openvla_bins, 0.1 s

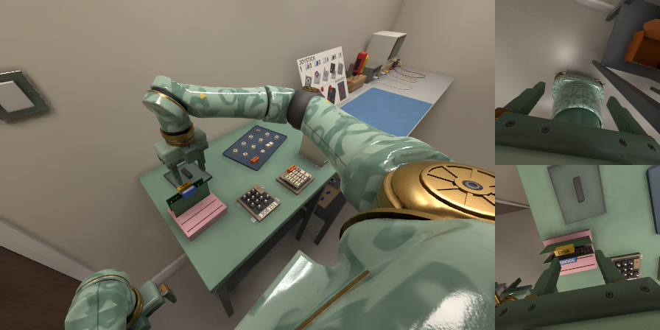R -156 22 504, -2 70 72, 71 -49 50, 62. L -238 373 444, 0 72 69, 72 -48 50, 110. Base. Head -44 44. Camera 1358, 0 -72 -70

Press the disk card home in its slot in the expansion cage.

122 132 128 128 128 128 144 128 128 128 128 128 128 255 128 128 128 128 128
